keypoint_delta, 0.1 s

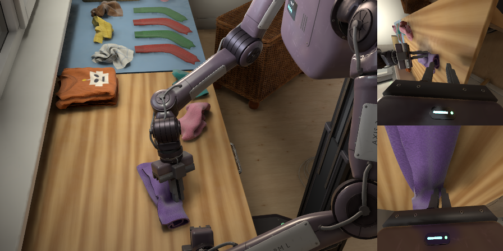R -5 934 783, 17 93 -33, 86 3 52, 6. L 43 887 609, -11 60 79, 8 80 -60, 30. Base. Camera 1717, 2 65 76, 100 -3 0

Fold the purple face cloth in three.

R507502498503503506508503515 B500500500
